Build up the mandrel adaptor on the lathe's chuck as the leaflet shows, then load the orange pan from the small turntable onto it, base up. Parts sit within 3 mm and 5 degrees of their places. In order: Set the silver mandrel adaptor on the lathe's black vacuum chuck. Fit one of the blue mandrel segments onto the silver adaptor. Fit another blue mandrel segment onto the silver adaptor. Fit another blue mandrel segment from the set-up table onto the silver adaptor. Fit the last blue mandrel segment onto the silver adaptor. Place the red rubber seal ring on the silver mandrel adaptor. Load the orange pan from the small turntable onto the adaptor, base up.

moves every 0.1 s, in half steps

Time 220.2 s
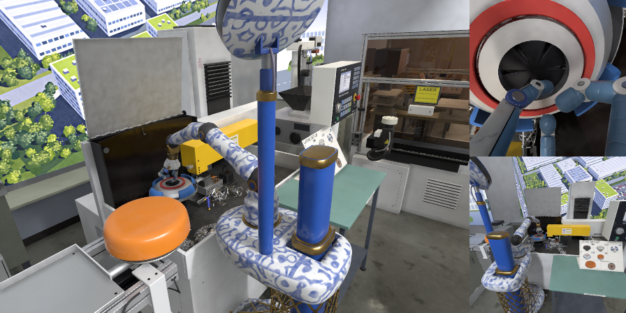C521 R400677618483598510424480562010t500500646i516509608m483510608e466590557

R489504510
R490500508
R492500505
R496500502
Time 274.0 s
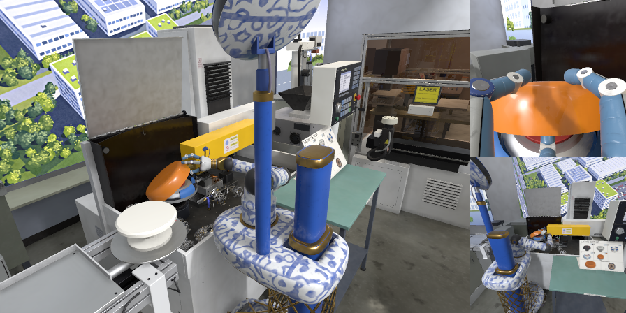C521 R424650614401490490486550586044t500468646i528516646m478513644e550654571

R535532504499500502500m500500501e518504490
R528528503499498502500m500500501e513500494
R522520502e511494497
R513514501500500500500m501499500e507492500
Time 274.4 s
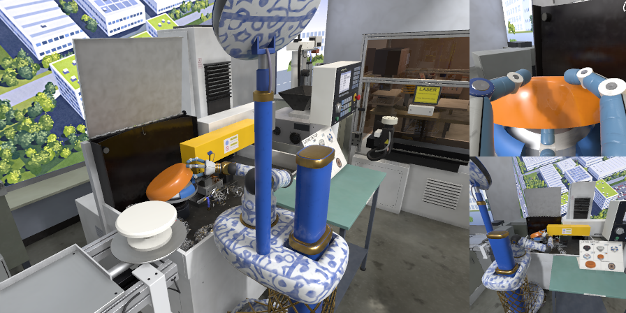C521 R428655615401487490485549586047t500468646i528516646m473515646e553656569

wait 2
Rm503498500
hold
Rt500497500i503502500m501500499
R504502500t500492500i507504500m496503499
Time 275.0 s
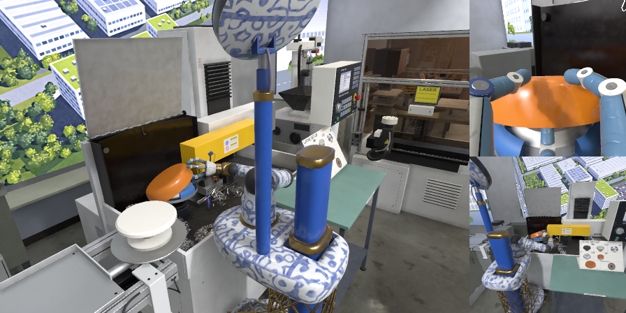C521 R429656615401487490485549586050t500467646i528516646m471517647e553656569

R507504500m496503499e502492504
R509508501500500500500m497502499e507492500
R512512500499500502500t500498500i502502500e504496500
R514514499501500503500t500494500i506504500m497502499e504502498
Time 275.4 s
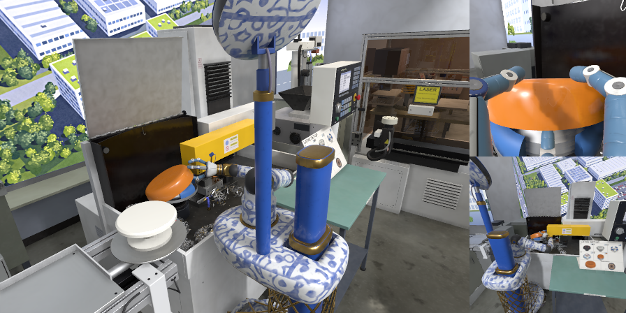C521 R430657615402485490484550585066t500460646i534520646m462522646e554655569

R516516500501500503500t500494500m497502500e505502496
R515516502i504502500e504500498
R513516501499498502500e503498499
R513514501m504497500e504496500
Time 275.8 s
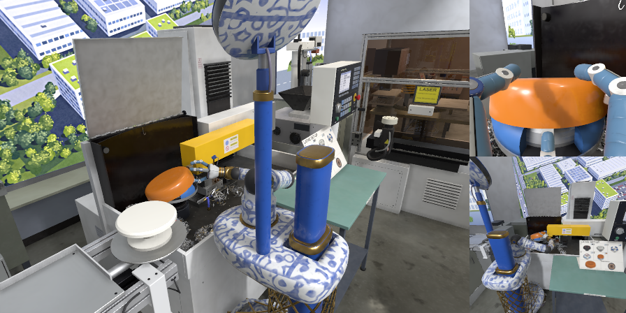C521 R433661615402483490483549585079t500454646i539523646m455526646e554656568

R513512501500500500500m505496500e504494500
R513512501m506496500e506492501
R512512500m507496500e506490501
R511512502m508496500e505488503
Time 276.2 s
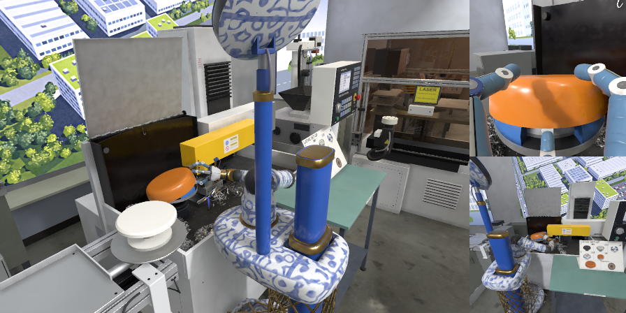C521 R435663615402482490482549585078t500454646i539523646m456525647e555656568

R511510502t500496500i504502500m505498500e502490504
R509508501t500490500i509505500m498501500e504484505
R509506501500500496500m496502500
R507504500501500491500m496502500
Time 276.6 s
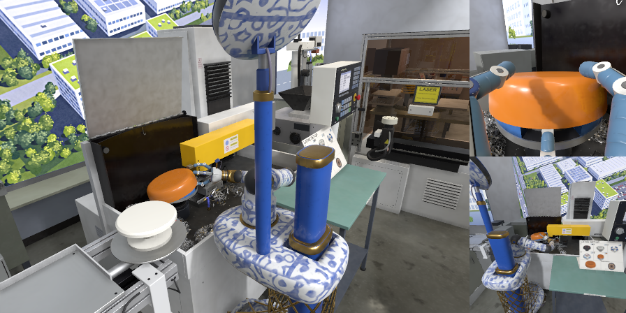C521 R437666616402483490483549585092t500446647i546527647m453527647e556654569

R504502500501500491500e507470509
R504502500502500489500t500494500i506503500m497501500
R504502500502500489500t500489500i509505500m493504500
R504498500502500489500t500491500i508505500m493503500
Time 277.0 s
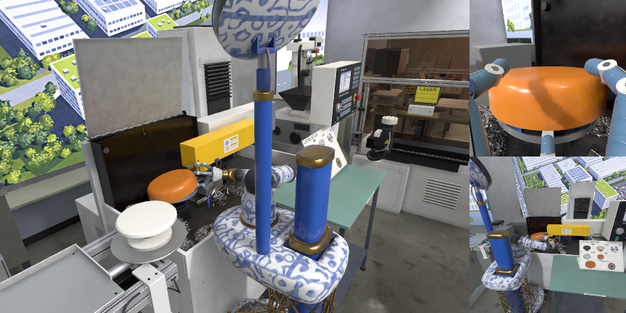C521 R437666616401488490486549586109t500439647i552530647m444533646e557649570

R503498499500498488500m497502500
R502498501500498488500m501499500
R500498500502500489500m504498501
R500496500502500489500t500496500i504502500m501499501
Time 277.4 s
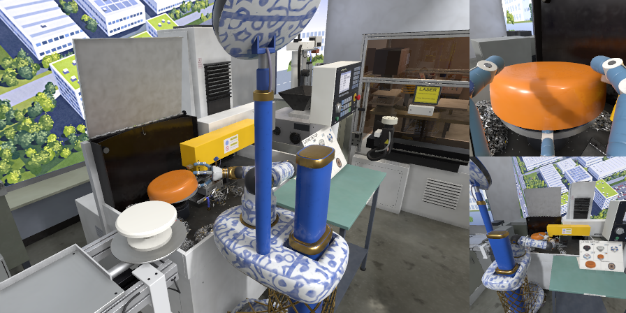C521 R437666616401495490488550586120t500434647i557533647m437536646e558644571

R503496499502500489500m502499501
R504496500501500491500
R505498499501500491500m505497502
R507500500m506497502
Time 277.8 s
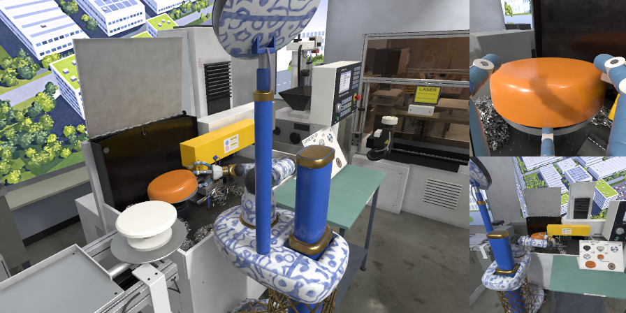C521 R438666616401501490492550586127t500430647i560535647m435537646e559640572

R509502501500500496500m507496502
R511504502500500496500m508495502
R509506501m508495502
R506508501m508495502
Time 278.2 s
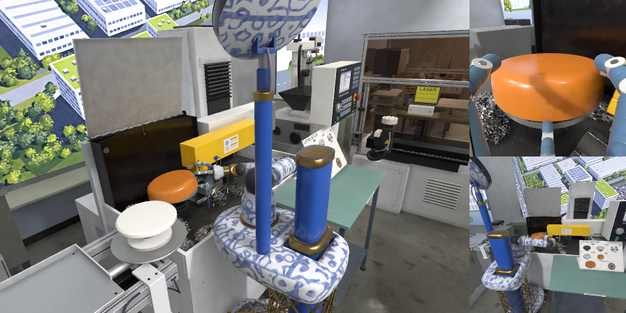C521 R439668616401503490493550586126t500430647i560535647m437536646e559639572

R504508500m508495501
R503508499m507496501
R503508499
R503506499
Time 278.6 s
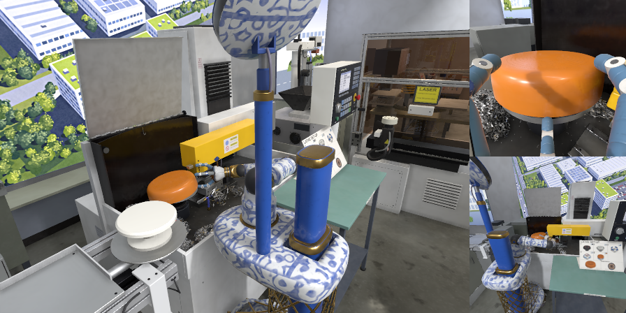C521 R440670616401504490493550586122t500430647i560535647m442533647e559640571

R501504498m503499500
R498502499
Rm501500500
hold
Rm499500500
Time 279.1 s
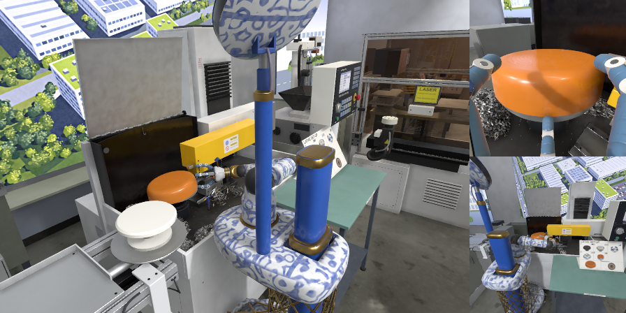C521 R440670616401504490493550586121t500430647i560535647m443533647e559640571

Rm499501500
R503496499m498501500
R506492497501500498500
R509484493500500496500m498500500
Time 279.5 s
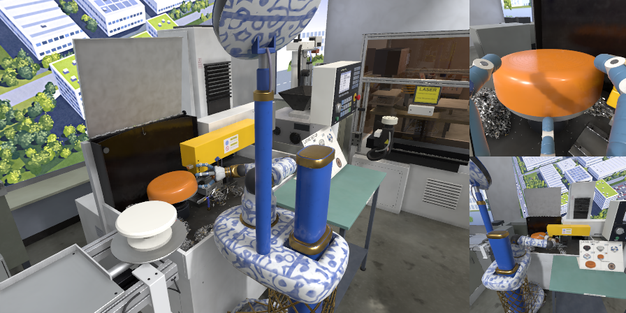C521 R441669615401505490494550587123t500430647i560535647m441534647e560639571

R509474493501502491500
R507458492500506484500m499501500
R501446491501508479500
R491436488501510475500
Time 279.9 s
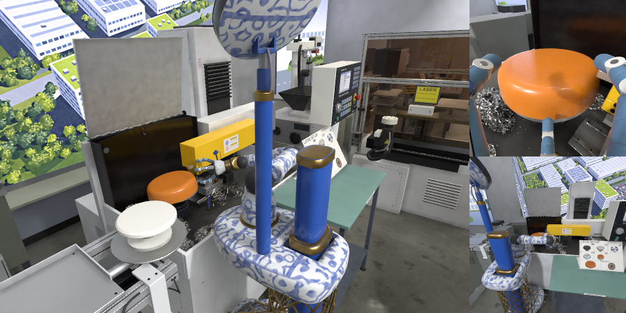C521 R442660614402517494504550587123t500430647i560535647m440535647e564625570

R483432490501512470500
R473436491500514468500
R460444493499514469500
R445458498499514469500
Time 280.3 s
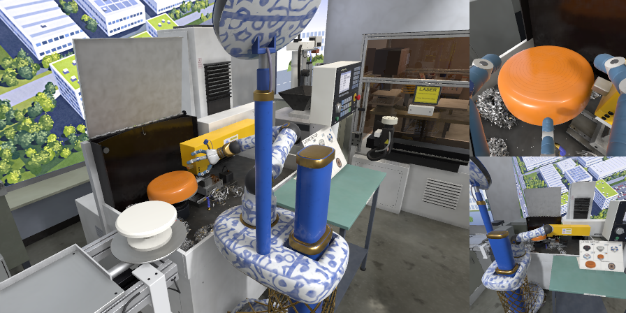C521 R435649612408539504523547585123t500430647i560535647m440535647e558597569

R433472500499514469500
R426488503498514471500
R428500504498512476500
R441508502500510484500
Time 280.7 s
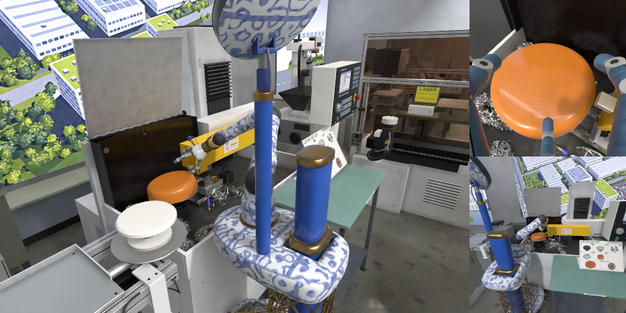C521 R420647613418556511539542582123t500430647i560535647m440535647e536577568

R456512500502506489500
R474512501
R484510500499502497500
hold
